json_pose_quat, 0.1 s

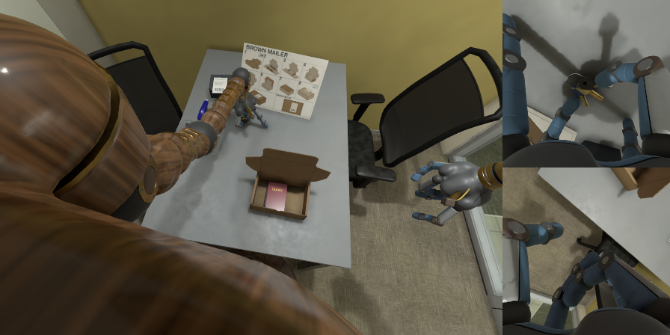R 557 -279 334, -6 26 -96, 96 29 3, 103, tips 0 -60 179, -25 0 113, 0 63 179, 14 0 154. L 727 478 19, 0 0 -100, -98 -21 0, 41, tips 0 32 162, 128 0 172, 0 -29 162, -122 0 174. Base. Head 32 64. Camera 91 32 1004, 38 24 -90, 53 -85 0
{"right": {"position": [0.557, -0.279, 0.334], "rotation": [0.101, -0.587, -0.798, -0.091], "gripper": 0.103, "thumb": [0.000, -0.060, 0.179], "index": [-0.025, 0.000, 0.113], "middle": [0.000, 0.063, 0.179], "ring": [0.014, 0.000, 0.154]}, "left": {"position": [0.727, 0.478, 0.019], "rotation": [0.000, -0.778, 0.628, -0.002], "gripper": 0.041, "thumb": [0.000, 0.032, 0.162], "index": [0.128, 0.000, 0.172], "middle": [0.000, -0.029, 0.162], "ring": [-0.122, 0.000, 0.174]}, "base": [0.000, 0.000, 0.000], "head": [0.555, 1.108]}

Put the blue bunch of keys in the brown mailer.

{"right": {"index": [-0.026, 0.000, 0.114], "middle": [0.000, 0.064, 0.180], "ring": [0.016, 0.000, 0.152]}, "left": {"position": [0.727, 0.480, 0.030], "gripper": 0.027, "thumb": [0.000, 0.029, 0.161], "index": [0.133, 0.000, 0.169], "middle": [0.000, -0.025, 0.160]}}
